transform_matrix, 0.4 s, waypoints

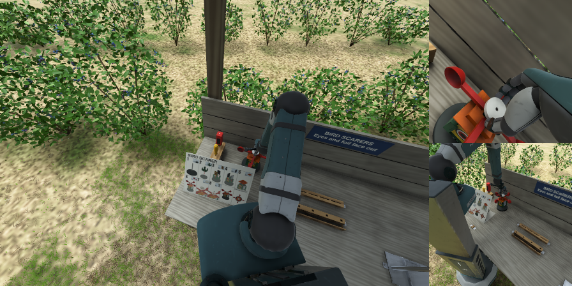R 537 -212 191, 1 -1 -100, 90 -43 1, 39, tips 15 20 124, 21 74 125, 4 74 125. Base. Camera 13 160 1051, 59 -11 -80, -17 -98 0
matrix: 0.428 0.904 0.010 0.537 0.904 -0.428 -0.007 -0.212 -0.002 0.012 -1.000 0.191; gripper: 0.039; thumb: 0.015 0.020 0.124; index: 0.021 0.074 0.125; middle: 0.004 0.074 0.125
base: 0.000 0.000 0.000

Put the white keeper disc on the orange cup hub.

matrix: 0.429 0.903 0.011 0.537 0.903 -0.429 -0.007 -0.212 -0.002 0.013 -1.000 0.180; gripper: 0.024; thumb: 0.016 0.031 0.122; index: 0.021 0.066 0.124; middle: 0.004 0.069 0.124
